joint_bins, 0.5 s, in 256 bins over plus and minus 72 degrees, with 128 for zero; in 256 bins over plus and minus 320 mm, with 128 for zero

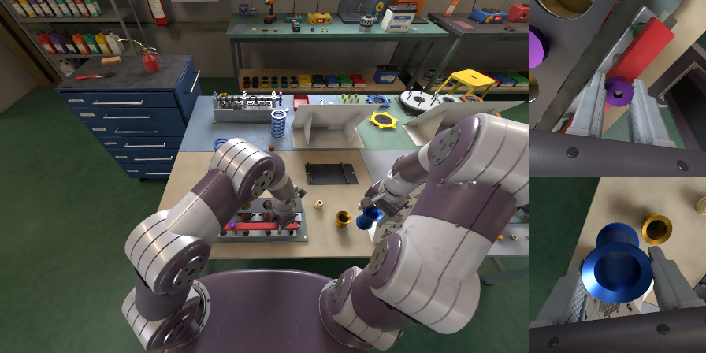R joints 31 6 27 113 0 35 23, 328 -353 1005, 0 1 -100, 81 58 0, 61. L joints -41 28 35 91 0 26 158, 350 -60 886, 0 0 -100, -89 -45 0, 26. Torso joints 738. Base. Head 0 52. Camera 16 -3 1607, 61 0 -79, 0 -100 0

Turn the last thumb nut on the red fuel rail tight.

128 128 128 128 128 128 128 138 128 127 128 129 128 127 24 0 128 128 128 128 128 128
